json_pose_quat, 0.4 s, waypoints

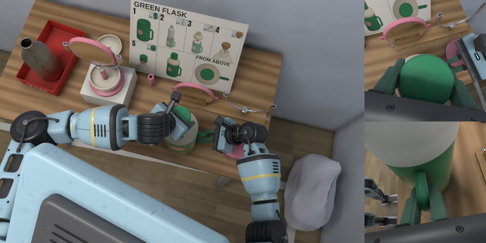R 514 -116 853, -5 73 -69, 100 7 -1, 14. L 521 -41 1008, 50 -27 -82, -50 -87 -2, 64. Base. Camera 205 -124 2024, 28 7 -96, 25 -97 0
{"right": {"position": [0.514, -0.116, 0.853], "rotation": [0.292, -0.628, -0.670, -0.268], "gripper": 0.014}, "left": {"position": [0.521, -0.041, 1.008], "rotation": [0.069, 0.922, -0.248, 0.289], "gripper": 0.064}, "base": [0.000, 0.000, 0.000]}

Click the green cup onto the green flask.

{"right": {"rotation": [0.292, -0.628, -0.669, -0.269], "gripper": 0.000}, "left": {"position": [0.521, -0.042, 1.000], "gripper": 0.054}}
